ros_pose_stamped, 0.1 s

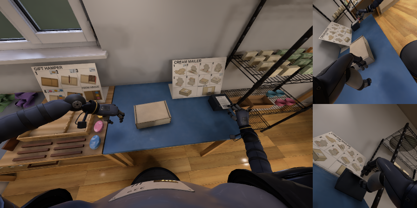R 494 -542 83, 90 2 -43, 43 1 90, 21, tips 15 30 124, 23 66 125, 6 66 125, -10 40 66, -21 39 60. L 434 198 137, 0 0 -100, -25 97 0, 33, tips 15 -22 124, 24 -71 125, 6 -71 125, -10 -40 66, -22 -39 59. Base. Head -5 52. Camera 125 -7 669, 61 -5 -79, -9 -100 0
right_pose: {position: {x: 0.4938, y: -0.5420, z: 0.0828}, orientation: {x: 0.592, y: 0.605, z: 0.380, w: 0.372}}
right_gripper: {position: 0.0213}
right_thumb: {thumb_x: 0.0153, thumb_y: 0.0297, thumb_z: 0.1240}
right_index: {index_x: 0.0234, index_y: 0.0660, index_z: 0.1253}
right_middle: {middle_x: 0.0061, middle_y: 0.0662, middle_z: 0.1251}
right_ring: {ring_x: -0.0098, ring_y: 0.0402, ring_z: 0.0656}
right_little: {little_x: -0.0213, little_y: 0.0393, little_z: 0.0595}
left_pose: {position: {x: 0.4338, y: 0.1981, z: 0.1374}, orientation: {x: 0.125, y: -0.992, z: 0.001, w: 0.002}}
left_gripper: {position: 0.0335}
left_thumb: {thumb_x: 0.0150, thumb_y: -0.0224, thumb_z: 0.1243}
left_index: {index_x: 0.0235, index_y: -0.0708, index_z: 0.1254}
left_middle: {middle_x: 0.0062, middle_y: -0.0710, middle_z: 0.1250}
left_ring: {ring_x: -0.0098, ring_y: -0.0402, ring_z: 0.0658}
left_little: {little_x: -0.0215, little_y: -0.0390, little_z: 0.0595}
base: {forward: 0.0000, left: 0.0000, turn_left: 0.000}
head: {pan: -0.088, tilt: 0.909}

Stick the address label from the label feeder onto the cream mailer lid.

right_pose: {position: {x: 0.5069, y: -0.5421, z: 0.0817}, orientation: {x: 0.593, y: 0.605, z: 0.379, w: 0.371}}
right_gripper: {position: 0.0207}
right_thumb: {thumb_x: 0.0153, thumb_y: 0.0287, thumb_z: 0.1240}
right_index: {index_x: 0.0234, index_y: 0.0650, index_z: 0.1253}
right_middle: {middle_x: 0.0061, middle_y: 0.0652, middle_z: 0.1251}
right_ring: {ring_x: -0.0098, ring_y: 0.0402, ring_z: 0.0666}
right_little: {little_x: -0.0211, little_y: 0.0393, little_z: 0.0599}
left_pose: {position: {x: 0.4338, y: 0.1980, z: 0.1374}, orientation: {x: 0.125, y: -0.992, z: 0.001, w: 0.002}}
left_gripper: {position: 0.0337}
left_thumb: {thumb_x: 0.0152, thumb_y: -0.0229, thumb_z: 0.1245}
left_index: {index_x: 0.0236, index_y: -0.0708, index_z: 0.1252}
left_middle: {middle_x: 0.0062, middle_y: -0.0709, middle_z: 0.1249}
left_ring: {ring_x: -0.0094, ring_y: -0.0403, ring_z: 0.0660}
left_little: {little_x: -0.0209, little_y: -0.0390, little_z: 0.0597}
